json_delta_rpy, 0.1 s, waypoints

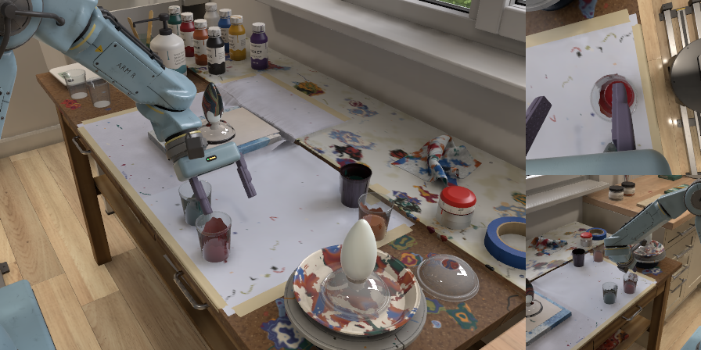R 463 -19 108, 1 -64 -77, -100 0 -1, 72. Base. Camera 166 -647 604, 45 71 -54, 84 -55 -2

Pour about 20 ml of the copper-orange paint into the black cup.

{"arm": {"position": {"x": 85.9, "y": -33.9, "z": 25.7}, "rotation": {"roll": 0.6, "pitch": 0.3, "yaw": -0.1}}, "base": {"forward": -0.1, "left": 0.7, "turn_left": 0.0}}
